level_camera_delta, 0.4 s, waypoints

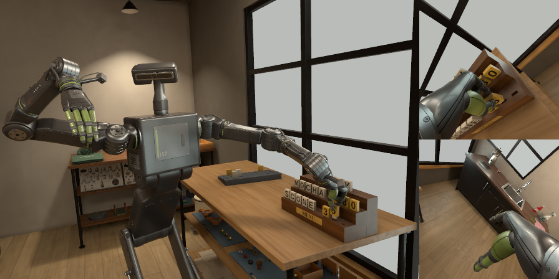R -355 101 859, 0 100 0, 60 0 -80, 96, tips 15 -12 123, 21 106 124, 4 106 125, -13 107 122, -28 104 102. L 453 452 1109, -3 97 24, -93 6 -37, 1, tips 16 -35 124, 16 -57 126, 7 -45 63, -11 -43 56, -22 -42 51. Base. Camera 566, -1 15 99, 100 6 0

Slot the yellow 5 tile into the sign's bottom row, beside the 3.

R501500500t500500500 L499507499501500496499t502485495i502515495m500501500r501501500l501500500 B500500500
